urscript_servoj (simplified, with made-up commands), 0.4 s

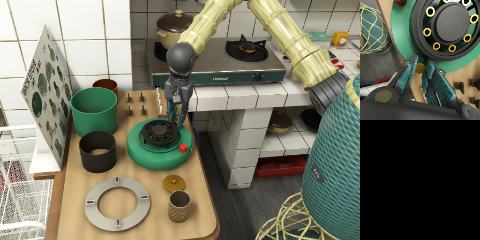R joints 143 57 43 125 -68 -76 -5, 579 -286 84, 0 1 -100, 85 -52 0, 21. Torso joints 501. Camera 756 587 800, -16 -76 -63, -98 16 6
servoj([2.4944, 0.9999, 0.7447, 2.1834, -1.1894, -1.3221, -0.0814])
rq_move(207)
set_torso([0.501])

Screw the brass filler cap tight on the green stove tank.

servoj([2.5645, 0.9470, 0.6482, 2.1804, -1.1475, -1.2641, 0.7357])
rq_move(254)
set_torso([0.500])
